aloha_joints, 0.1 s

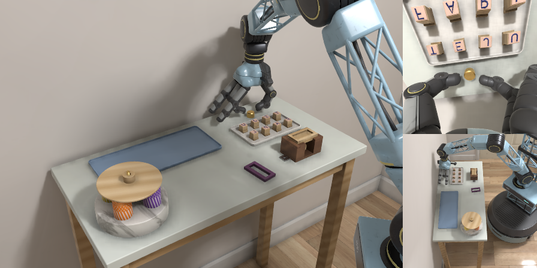R joints 27 32 -34 95 21 59 -102, 486 -531 22, 1 0 -100, 82 57 1, 36, tips 0 -31 158, 30 123 158, 0 29 160, -30 125 157. Torso joints 272. Camera 368 702 676, 19 -83 -52, -98 -22 -1
[0.467, 0.551, -0.596, 1.662, 0.358, 1.038, -1.782, 0.24, 0.000, -0.031, 0.158, 0.030, 0.123, 0.158, 0.000, 0.029, 0.160, -0.030, 0.125, 0.157, 0.272]

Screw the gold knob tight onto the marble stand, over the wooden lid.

[0.468, 0.563, -0.590, 1.676, 0.357, 1.011, -1.790, 0.24, 0.000, -0.031, 0.158, 0.030, 0.125, 0.157, 0.000, 0.029, 0.160, -0.030, 0.125, 0.157, 0.272]
